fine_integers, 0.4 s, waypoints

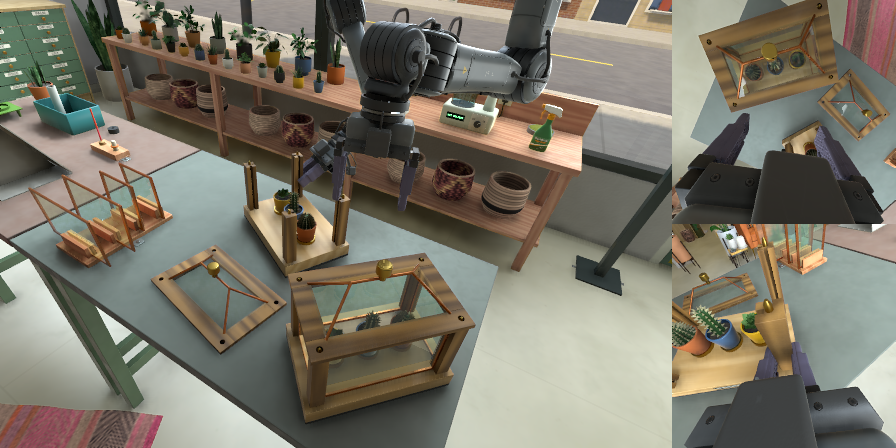R 164 -151 91, 74 -40 -53, -48 -88 0, 23. L 421 158 296, 15 6 -99, 35 -94 0, 94. Base. Camera 874 334 607, -70 -36 -61, -51 86 8
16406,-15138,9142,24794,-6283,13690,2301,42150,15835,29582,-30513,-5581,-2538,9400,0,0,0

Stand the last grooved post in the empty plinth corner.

16400,-15129,9039,24726,-6208,13680,4401,42101,15880,29649,-30506,-5579,-2534,9400,1,2,-2
